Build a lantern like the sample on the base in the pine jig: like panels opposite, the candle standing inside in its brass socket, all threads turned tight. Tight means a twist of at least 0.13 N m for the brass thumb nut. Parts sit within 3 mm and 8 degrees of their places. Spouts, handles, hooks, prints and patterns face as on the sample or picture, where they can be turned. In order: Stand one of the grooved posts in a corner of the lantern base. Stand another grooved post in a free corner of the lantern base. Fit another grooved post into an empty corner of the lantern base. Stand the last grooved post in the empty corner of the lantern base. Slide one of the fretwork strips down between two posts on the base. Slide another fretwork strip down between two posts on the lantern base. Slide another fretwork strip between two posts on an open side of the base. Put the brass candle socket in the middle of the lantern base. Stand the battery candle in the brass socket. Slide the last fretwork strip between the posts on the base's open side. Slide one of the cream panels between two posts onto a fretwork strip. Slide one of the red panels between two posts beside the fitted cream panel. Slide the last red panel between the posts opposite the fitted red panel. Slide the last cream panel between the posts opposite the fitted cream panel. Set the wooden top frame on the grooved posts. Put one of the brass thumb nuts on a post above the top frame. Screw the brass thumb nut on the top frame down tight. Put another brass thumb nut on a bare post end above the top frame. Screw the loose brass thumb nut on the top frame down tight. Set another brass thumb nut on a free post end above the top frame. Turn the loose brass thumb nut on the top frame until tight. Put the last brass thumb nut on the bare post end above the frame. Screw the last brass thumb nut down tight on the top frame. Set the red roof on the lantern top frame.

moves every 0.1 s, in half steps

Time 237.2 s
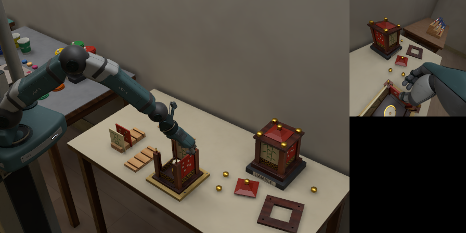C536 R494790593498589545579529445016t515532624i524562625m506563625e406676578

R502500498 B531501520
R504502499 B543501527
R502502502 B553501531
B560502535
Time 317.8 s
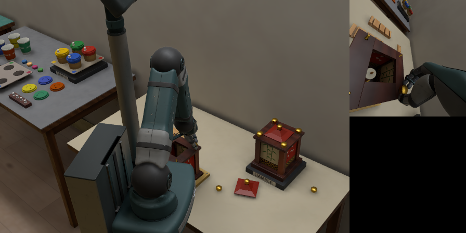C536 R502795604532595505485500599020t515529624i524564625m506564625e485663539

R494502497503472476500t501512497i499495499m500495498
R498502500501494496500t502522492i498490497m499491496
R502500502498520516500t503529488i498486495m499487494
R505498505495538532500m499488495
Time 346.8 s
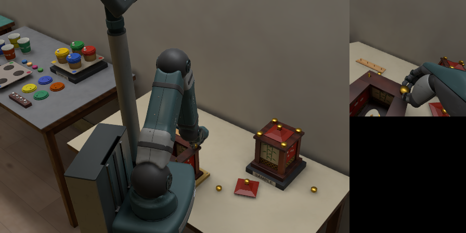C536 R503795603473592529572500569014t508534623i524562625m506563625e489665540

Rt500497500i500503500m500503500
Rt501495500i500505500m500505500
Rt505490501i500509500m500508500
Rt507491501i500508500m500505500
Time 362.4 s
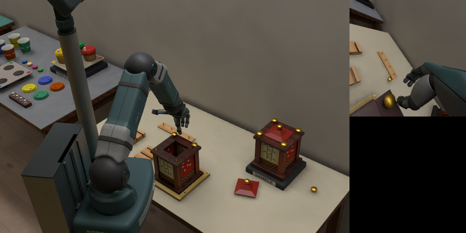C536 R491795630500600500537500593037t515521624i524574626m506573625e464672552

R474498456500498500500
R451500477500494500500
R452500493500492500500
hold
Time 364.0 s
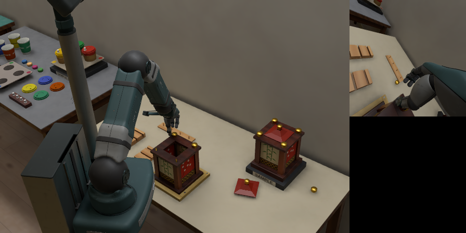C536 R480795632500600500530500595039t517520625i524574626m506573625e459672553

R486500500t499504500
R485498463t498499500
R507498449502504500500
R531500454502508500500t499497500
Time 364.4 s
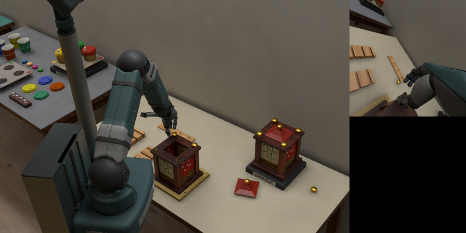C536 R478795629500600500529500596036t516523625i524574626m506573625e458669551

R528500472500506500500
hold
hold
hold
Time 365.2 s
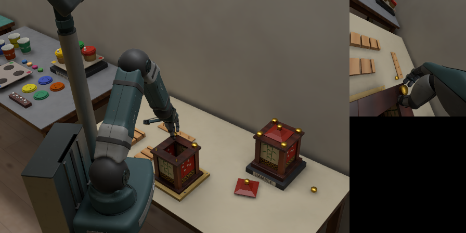C536 R482795623516599499511500599032t515524624i524571625m506572625e459668550

R492500497500452462500t500504500i500496500m500496500
R492500497503456462500t500510500i500489500m500488500
R496500497503472476500t500505500i500495500m500489500
R500500498501494494500t500501500i500494500m500495500
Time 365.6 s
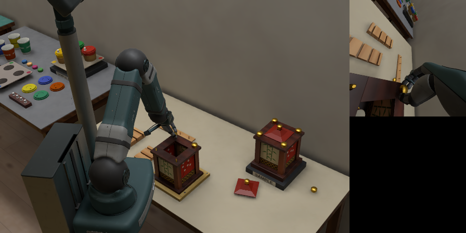C536 R481795623539592508482500598019t515529625i524564626m507563625e457668551

R504500501497518518500t500504499i499495499
R506500503495538534500t501516495i498490497m499494497
R506500501499546538500t503527490i497485495m499488495
R506500501503548537500t504530488i498484494m499487494
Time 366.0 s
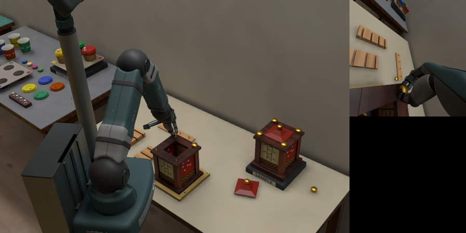C536 R481795623522598499504500600016t515531624i524563626m506562625e459668550

R506500501505548535500t503530488i498483494
R506500499507548533500
R506500499510546532500
R507500497512546530500t505528488i496485494
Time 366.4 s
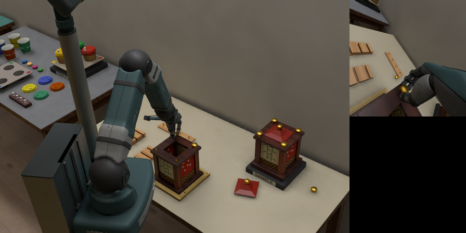C536 R482795623500600500534500594015t514531624i525561626m505561624e460669550

R505500497516548531500t505527489i496486495m500490496
R505500495520548531500t505525490i497486495
R503500494524548530500i497486495m500491497
R503500494526544528500t502519494i498489496m500493498
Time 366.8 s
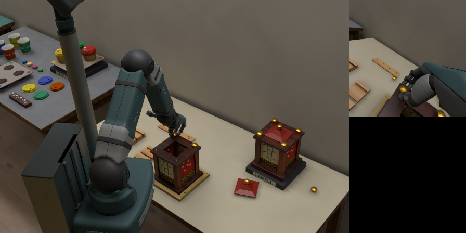C536 R482796623478596520567500574015t515532624i525562626m505561624e462669549

R502498498519528519500t500506499i499496499m500498500
R500496500507508505500t499499500i500501500m500502500
R497496504490484488500t499497500i499503500m500504500
R495498507477462476500t500496500i499505500m500506500
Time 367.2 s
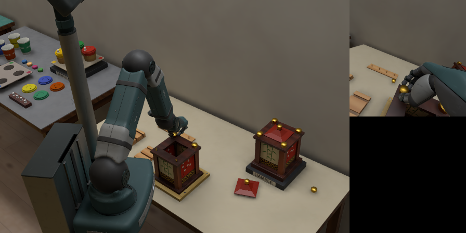C536 R482795623476593527573499569019t514529624i525564626m505562624e462669549

R495500507474452470500t500492500i499509499m501511501
R495500505478452469500t501494500i500506499m501508501
R495498503482452469500t501497500m501503501
R493500503484452469500
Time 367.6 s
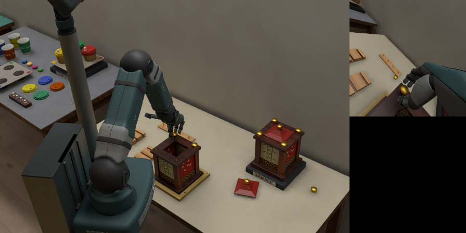C536 R482795623492600504545499589034t515522624i524572625m506571625e461669550

R493500503488452468500i500499500
R492500501490454468500
R492500499495454467500
R492500497497452465500t500506500i500495500m500494500
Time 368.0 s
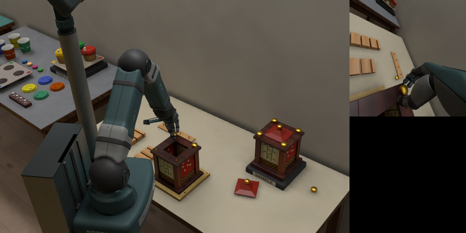C536 R482795623516599499511500599033t515522624i524571625m506570625e459668550

R492500497500452462500t500504500i500496500m500497500
R492500497503454462500t500509498i499496499m500496498
R496500497503472476500t500504500i500496500m500495500
R500500500501494494500t500503500m500496500
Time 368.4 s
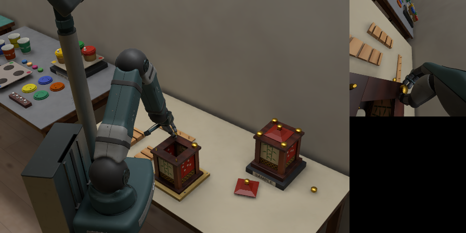C536 R481795623538592507482500598022t515529624i524566625m506566624e457668551

R504500503497520518500t500497501i500497501m500497501
R506500503497538534500t500507498i499498499m500498499
R508500501499546538500t502519494i499493498m500493497
R506500501501546536500t503529488i498489495m499488494
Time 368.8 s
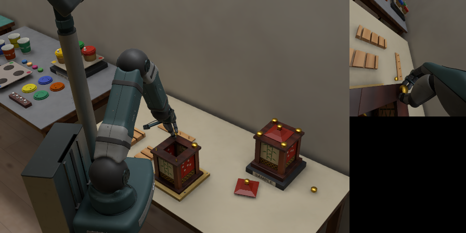C536 R482795623521598500504500600017t515531624i524564625m506563625e459668550

R506498501505548535500t502521492i499491497m500491496
R506500501507548533500t502521492
R506498499510546532500t503523491i498489496m500490496
R506498499514546530500t504527489i498488496m499489495
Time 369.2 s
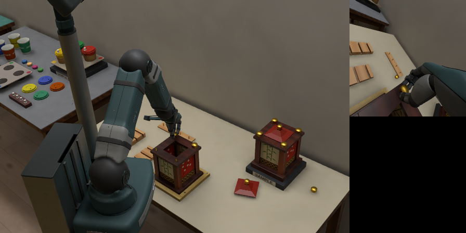C536 R482795623497600501538500593016t515532623i524563625m506562624e460669550

R507500497518548531500
R505500497520548531500
R505498495524546530500
R503498494526544528500
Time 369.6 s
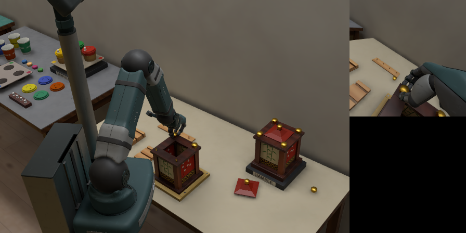C536 R482795623478596520567500574016t515531623i524563625m505562623e462669549

R502498498517528519500
hold
hold
R500500500
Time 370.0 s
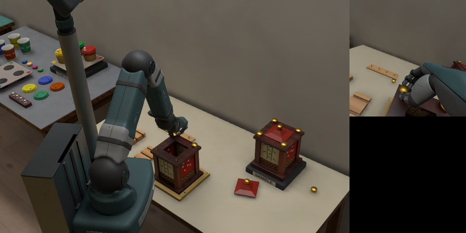C536 R482795623474592530576500565016t515531624i524563625m505562623e462669550

hold
hold
hold
R500498502502502502500t503524491i498490496m500492497
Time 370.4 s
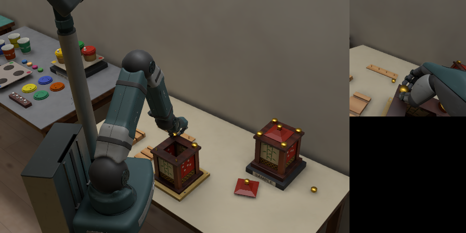C536 R482796622474592530576500565016t516531624i524563625m505562623e462669550

R500496502500500500500t501510497i499496499m500496499
R497496506488480488500t500499500i500501500m500501500
R497496508477460474500t500497500i500503500m500503500
R495498507474452468500t500496500i500505500m500505500
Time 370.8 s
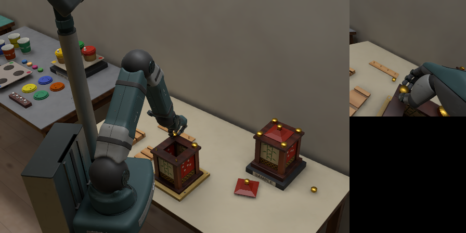C536 R482795623477595523570500571019t515529624i524564625m505562623e462669549

R493500505478452469500t500494500i500506500m500507501
R493500505482452469500t500494500m501505501
R493500503484452469500t500497500m501504501
R493500503488452470500m501502501
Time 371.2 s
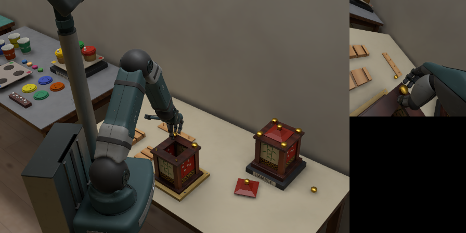C536 R482796623495600503541499591031t515523624i524570625m506569624e460669550

R492500501490452468500i500501500
R492500499495454467500m500501501
R492498499497452465500t500505500i500495500m500495500
R492500497500452462500t500511500i500489500m500489500
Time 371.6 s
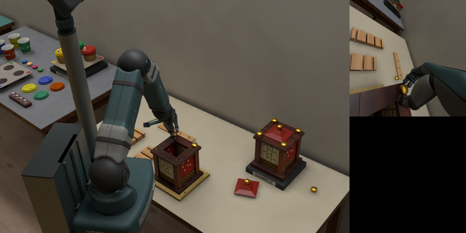C536 R482795623522597500503500600031t516524624i524570625m506570625e459668550

R492500497503454462500
R496500497503472476500t500506499i499498499m500497499
R498500498501494494500t501515495i498495497m500495496
R502500500497520518500t502525490i497489496m499490494
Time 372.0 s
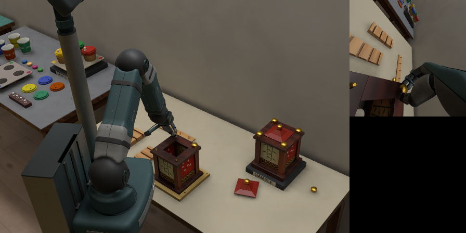C536 R481795623539592508481500598019t516530624i524564625m506563625e457668551

R506498503497538534500t503526489i498487496m499488494
R508498503499546538500t503526489i498485495m499486494
R508498503501548536500i498485495m500487495
R506498503505548535500
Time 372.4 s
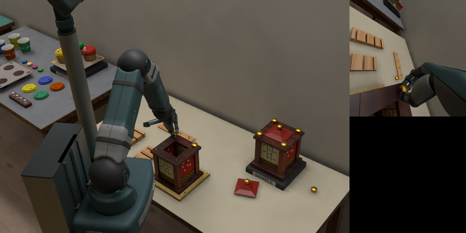C536 R482796623515599498512500599015t515532623i524563625m506562624e459668550

R506498501507548533500
R506500499512548532500
R506500499514548530500
R505500497516548531500
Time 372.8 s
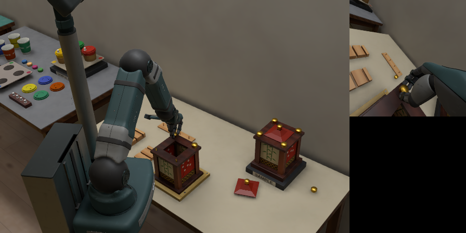C536 R482795623492600505546500589015t515531623i524563625m506561624e461669550

R505500497520548531500
R503500494524546530500
R501498494526544528500t502519493i498491497m500493497
R501498496519530519500t501507498i499497499m500497499
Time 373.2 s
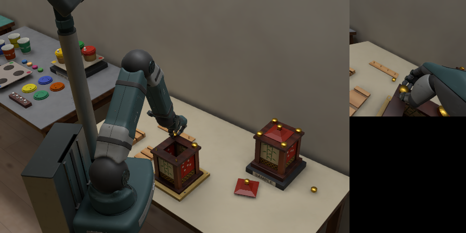C536 R482795623476593526573500569016t514531623i524563625m506562624e462669549

R500498500507510507500t501499500i500501500m500501500
R497498504488482488500t501497500i500503500m500503500
R495500507475462474500t501496500i500505500m500505500
R495500507474454470500t501493500i500507500m500509501
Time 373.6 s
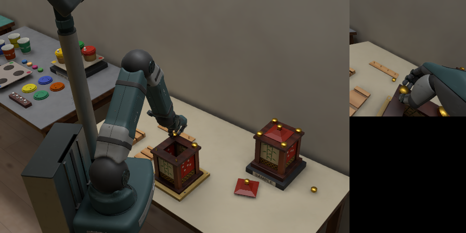C536 R482795623479596520567499575022t514527624i524566625m506564624e462669549

R495500505476452470500i500505500m500506501
R495500503482452469500t501497501
R493500503486452470500
R492500501488452468500
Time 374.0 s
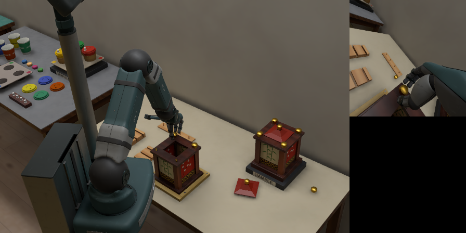C536 R482796623498600502537499593033t515522624i524571625m506570625e460669550

R492500501490452468500
R494500499495454467500
R494500499497454465500t500507500i500495501m500495501
R492500497500452462500t500512500i500489501m500489501
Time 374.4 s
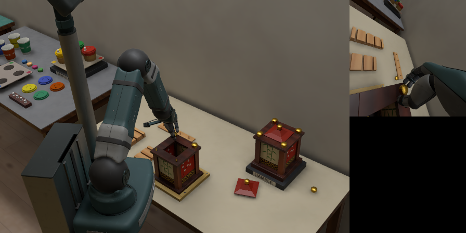C536 R482796623522597500503500600031t516524625i524570625m506569625e459668550

R492500497501454462500t500506500m500490500
R494500497503472476500t500505499i500493499
R498500498501494494500t500511496i499494497m500496497
R502500500497520518500t502522493i498490496m500492496
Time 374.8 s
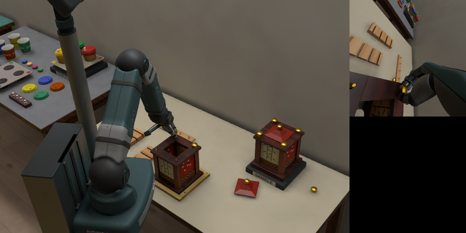C536 R481795623538592507482500598018t515530625i524563626m506562626e457668551

R506498501497538534500t502526490i498487495m499490494
R508498501499546538500t504528489i497485495m499487494
R506498501501544535500t504528488
R504498501501528520500t504526490i497485495m500488495
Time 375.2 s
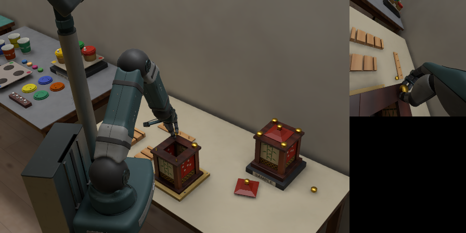C536 R482796623518598499508500600015t515532624i524563625m506561625e459668550

Rt503520493i498488496m500491497
Rt503521493i498487496
Rt502520493i498488496
R500500500502504502500t502519494i498489497m499492497
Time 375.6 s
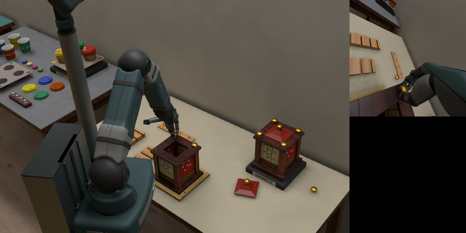C536 R482795623512599498516500599016t515531624i524563626m506561625e459668550

R502500500504520513500t502518494
R504500499506536525500m500493497
R506500499510546532500t502516495i499490497m500494498
R506500499512548532500
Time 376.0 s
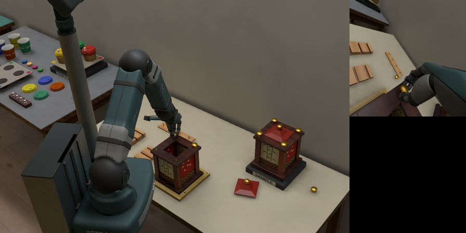C536 R482795623497600502538500593016t515531624i524563626m506561624e460669550

R505500497516546531500i499491497
R505500495520546529500t502518494
R503498494524548530500i498490496
R503498494526544528500t502514496i498493498m500495499
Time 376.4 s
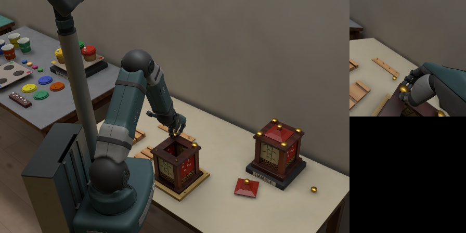C536 R482795623478596520567500574016t515531624i525562626m506561625e462669549

R503498496519530519500t501504499i499497499m500498499
R500498500507510507500t500499500i500501500m500501500
R497498504490484488500t500497500i500503500m500504500
R497496508477462474500t500496500i500505500m500506500
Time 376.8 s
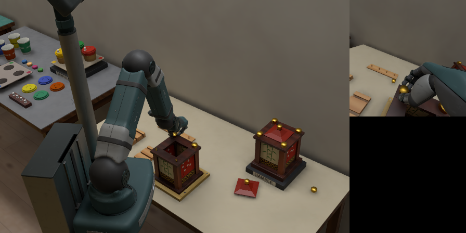C536 R482795623475593527573500569020t515528625i524564626m506562625e462669549

R495498507474452470500t501493500i500509500m500510501
R495500505476452468500i500506500m501506501
R493500503482452469500t500497499i500503499
R494500501484452469500t499500500
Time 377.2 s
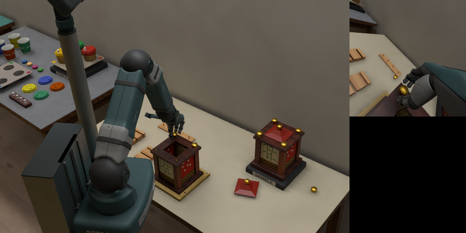C536 R482795623492600504545499589034t515522624i524571626m506571626e461669550

R494500501488452468500t500501500
R492500501490452468500
R492500501495454467500
R492500499497454465500t500506500i500495500m500493500
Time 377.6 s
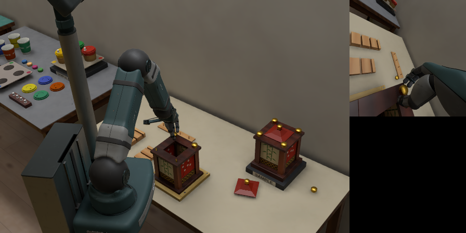C536 R482795623516599499511500599033t515523624i524571625m507571626e459668550

R492500497500452462500t500511500i500489500m500489500
R492500497501454462500t500510500i500489500m500494499
R496500497503472476500t500504500i499495500m500495499
R498500498501494494500t500505498i499498499m500496498
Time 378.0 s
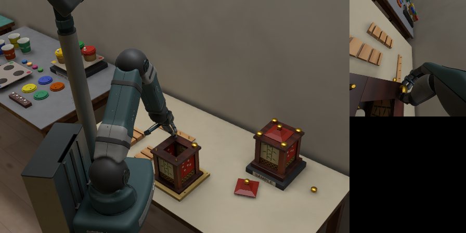C536 R481795623539592507482500598019t515530625i525563626m507563626e457668550

R502500500498512512500t502516494i498493497m499490496
R504500501497526522500t503525491i498489496m499487495
R504498501498532526500t503525490i498488496m499487494
R504498501498532526500t503526490i498487496m499487494
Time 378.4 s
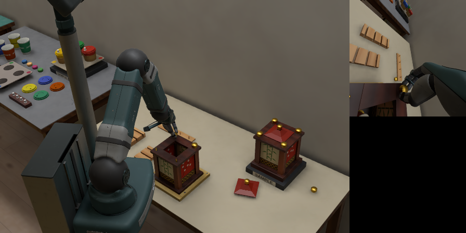C536 R481795623527596501496500600015t515532624i524563625m506562625e458668550

R504500501501532524500m499486494
R504500501503532523500t503527489i498486495
R504500501503532523500t502528488i497486495m500486494
R504500501505532521500
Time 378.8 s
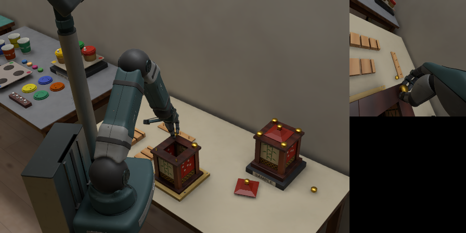C536 R482795623510600498520500598015t516532624i524563625m505561625e459668550

R504500501505532521500t502527489
R504500499507532521500i498486495m500487495
R504500499509530520500
R502500498509530520500t501526489m500488495
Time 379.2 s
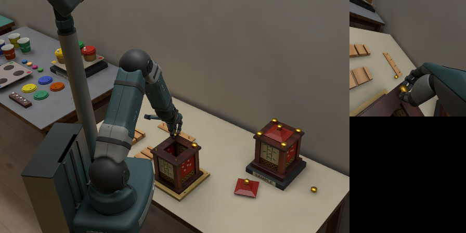C536 R482795623494600503542500591015t516531624i524563625m505560625e461668550

R502500498511532520500
R502500498513532520500t501525490i498487495
R503500496513532520500i498488496m501489496
R503500496515532520500
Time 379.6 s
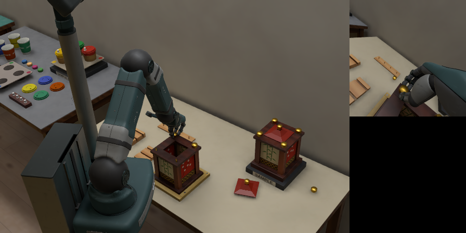C536 R482795623482597515561500579015t515531624i524563625m505560624e462669549

R501500496517530521500
R498500498517528519500
R498500500512518512500t502522492i498489496m499490496
R498500500505508505500t503516495i499492497m499492497
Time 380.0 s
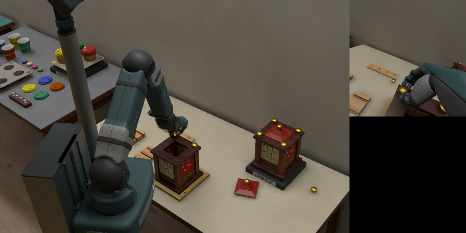C536 R482795623474592530575500566015t512531624i524562625m506561625e462669549

Rt504518495
Rt505520493i498491497m500490496
Rt505516495i498493498m500493497
hold
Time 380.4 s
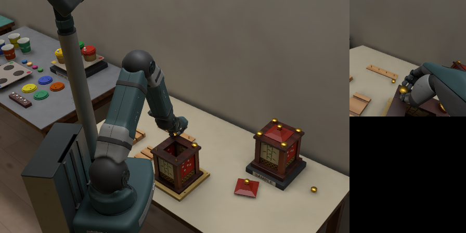C536 R482795622474592531576500565016t513531624i524562625m506561625e462669549

Rt505517495m500492497
Rt505520493i498490496m500491496
Rt504517495i499492497m500492497
Rt501506498i500497499m500497499
Rt500499500i500501500m500501500
Rt500497500i500504500m500503500
Rt500495500i499506500m500506500
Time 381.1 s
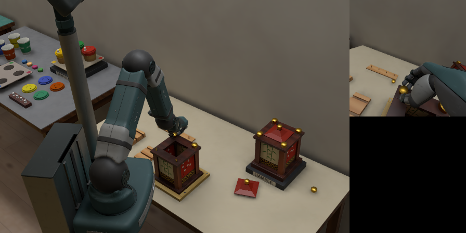C536 R482795623474592530576500565018t513529624i524563625m506562625e462669549

Rt502492500i500508500m500510500
Rt502494500i500505500
Rt502498500m500504500
hold
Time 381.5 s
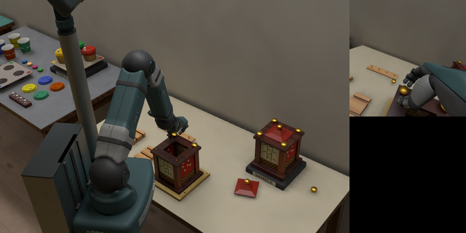C536 R482795623474592530576500565033t515523624i524571625m506571625e462669550

Rm500499500
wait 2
R499498504488482488500
R497498506475462474500
R495500505474452470500
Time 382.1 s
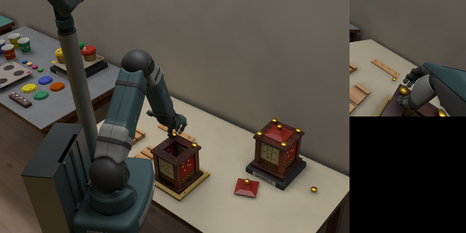C536 R482795623481597516563500578033t515523624i524571625m506571625e462669549

R495500505478452471500
R495498505482454469500
R495500503486454470500
R494500501488454468500
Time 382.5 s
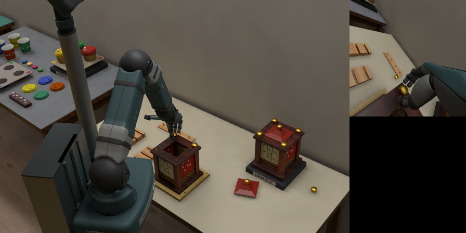C536 R482796623500600500533500594033t515523624i524571625m506571625e460669550

R492500501490452468500
R492500501495452467500
R492500499497452465500t500505500i500495500m500494500
R492500497500452462500t500511500i500489500m500489500
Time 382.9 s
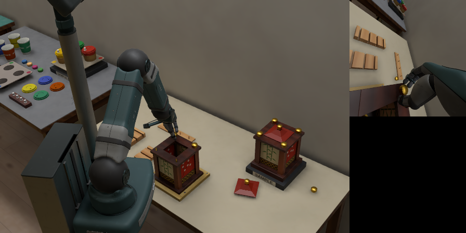C536 R482795623522597500502500600031t515524624i524570625m506570625e459668550

R492500497503454462500t500505500i500494500m500495500
R496500497503472476500t501507498i499497499m500497498
R500500498501494494500t502518494i498493497m499493496
R502498500498512512500t503528489i498487495m499487494
